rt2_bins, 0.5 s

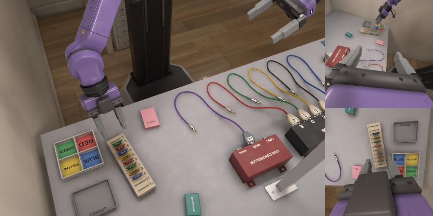R 548 -433 143, 44 4 -90, 7 -100 -1, 47. L 544 33 321, -5 -87 -48, -100 4 4, 94. Camera 941 -494 780, -50 28 -82, 47 88 1

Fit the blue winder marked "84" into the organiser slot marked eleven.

0 138 130 111 128 120 130 126 128 128 128 128 128 128 0
